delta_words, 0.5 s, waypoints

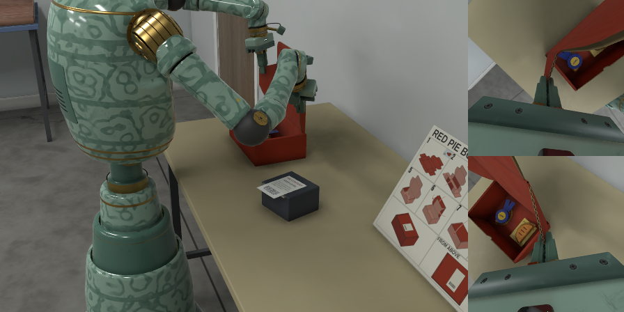R 187 665 1732, 19 84 51, 94 0 -35, 2. L 89 641 2059, 13 99 -10, -59 0 -81, 2. Base. Camera 1638, -1 43 90, 100 2 0

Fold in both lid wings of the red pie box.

R left 36 away 30 cw 42 close 2 L left 11 near 38 ccw 43 tipleft 1 close 2 B500500500
